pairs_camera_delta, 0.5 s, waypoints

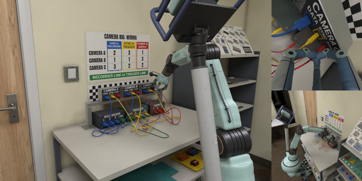R 142 -3 1407, -35 70 62, 46 -45 77, 1, tips 0 -10 133, 5 3 130, -9 5 134. Base. Camera 1296, 0 -98 -20

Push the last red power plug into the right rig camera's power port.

position x=-3 y=+1 z=+4 rotation rx=+0.1 ry=+0.1 rz=+0.1 grip=-1 thumb thumb_x=+0 thumb_y=+9 thumb_z=-6 index index_x=-4 index_y=-2 index_z=-3 middle middle_x=+11 middle_y=-6 middle_z=-8 | base forward=+0 left=+0 turn_left=+0.0
